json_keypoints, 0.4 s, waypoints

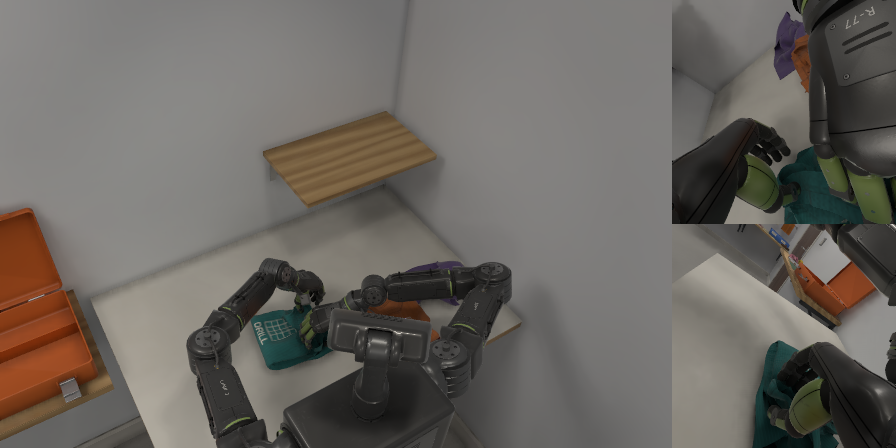R 392 -129 47, 7 20 -98, 32 92 21, 34, tips 15 22 124, 21 71 125, 4 71 125, -13 72 121, -28 74 109. L 513 -171 52, 0 2 -100, -14 99 2, 36, tips 15 -22 124, 21 -72 125, 4 -72 125, -13 -73 122, -28 -75 110. Base. Camera -413 401 1429, 59 -41 -70, -54 -84 5
{"right": {"points": [383.6, -152.6, 164.2, 383.3, -153.6, 41.2, 400.6, -103.9, 52.6], "thumb": [14.6, 22.3, 124.0], "index": [21.0, 70.9, 125.1], "middle": [3.8, 71.3, 124.9], "ring": [-12.5, 72.2, 121.5], "little": [-27.6, 74.0, 109.3]}, "left": {"points": [513.6, -172.5, 171.9, 509.3, -143.0, 52.4, 517.4, -198.0, 51.5], "thumb": [14.8, -21.6, 124.4], "index": [21.0, -72.4, 125.3], "middle": [4.0, -72.1, 125.1], "ring": [-12.7, -73.0, 121.6], "little": [-27.6, -74.6, 109.5]}, "base": [0.0, 0.0, 0.000]}

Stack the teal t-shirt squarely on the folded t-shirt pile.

{"right": {"points": [386.6, -150.4, 166.7, 380.4, -170.1, 45.2, 398.7, -117.4, 48.6], "thumb": [14.7, 21.2, 123.9], "index": [21.0, 71.9, 125.0], "middle": [3.8, 72.3, 124.9], "ring": [-12.5, 73.3, 121.5], "little": [-27.6, 75.0, 109.2]}, "left": {"points": [509.9, -176.5, 171.6, 506.2, -157.1, 49.7, 515.6, -214.1, 54.1], "thumb": [14.9, -20.1, 124.4], "index": [21.0, -73.5, 125.3], "middle": [4.0, -73.1, 125.1], "ring": [-12.7, -74.0, 121.6], "little": [-27.5, -75.6, 109.4]}, "base": [-0.6, 0.7, 0.000]}
